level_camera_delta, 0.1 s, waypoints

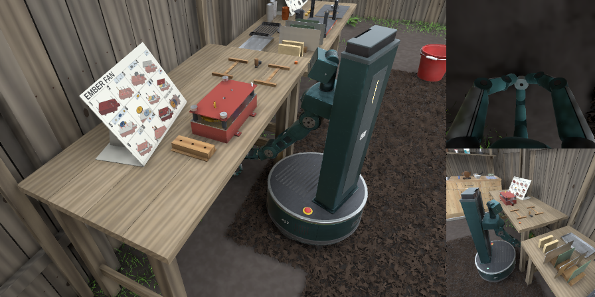R -21 1526 1564, 0 100 0, 33 0 -94, 19, tips 0 -16 152, 16 9 151, -16 9 152. Base. Camera 1543, -4 64 77, 100 6 0

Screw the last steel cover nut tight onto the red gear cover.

R500487499500499499486t500511494i485492492m516490491 B500500500
